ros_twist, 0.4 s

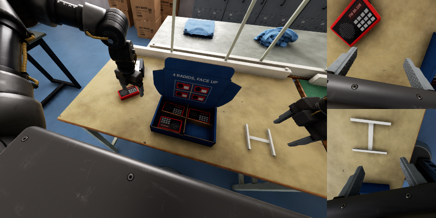R 390 -331 171, 0 1 -100, -94 -34 -1, 72. L 469 287 100, -1 2 -100, -15 -99 -2, 93. Base. Head 17 56. Camera 118 21 547, 53 16 -83, 29 -96 0

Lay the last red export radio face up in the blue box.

right_twist: {linear: {x: 0.000, y: 0.000, z: 0.000}, angular: {x: 0.00, y: 0.00, z: 0.00}}
right_gripper: {position: 0.072}
left_twist: {linear: {x: 0.084, y: 0.125, z: 0.007}, angular: {x: -0.05, y: 0.00, z: -1.18}}
left_gripper: {position: 0.093}
cmd_vel: {linear: {x: 0.000, y: 0.000}, angular: {z: 0.000}}
head: {pan: 0.00, tilt: 0.00}
